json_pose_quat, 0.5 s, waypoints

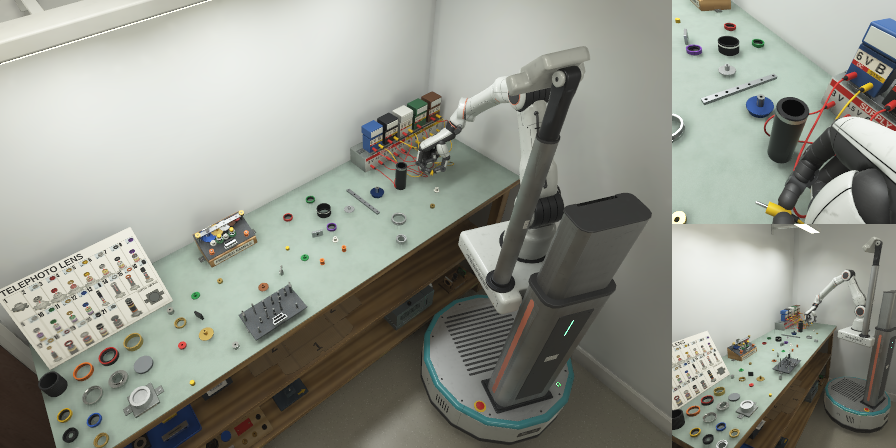R 540 143 895, -38 6 -92, 55 81 -17, 0, tips 24 53 154, 26 78 156, 9 64 89, -15 61 79, -31 59 72. Base. Camera -786 791 2110, 69 -11 -72, -23 -97 -7
{"arm": {"position": [0.540, 0.143, 0.895], "rotation": [0.192, -0.304, -0.933, 0.030], "gripper": 0.000, "thumb": [0.024, 0.053, 0.154], "index": [0.026, 0.078, 0.156], "middle": [0.009, 0.064, 0.089], "ring": [-0.015, 0.061, 0.079], "little": [-0.031, 0.059, 0.072]}, "base": [0.000, 0.000, 0.000]}

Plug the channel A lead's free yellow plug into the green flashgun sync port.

{"arm": {"position": [0.583, 0.098, 0.941], "rotation": [0.220, -0.570, -0.785, 0.101], "thumb": [0.025, 0.063, 0.150], "index": [0.028, 0.068, 0.151], "middle": [0.009, 0.064, 0.090], "ring": [-0.015, 0.061, 0.078], "little": [-0.030, 0.059, 0.072]}}
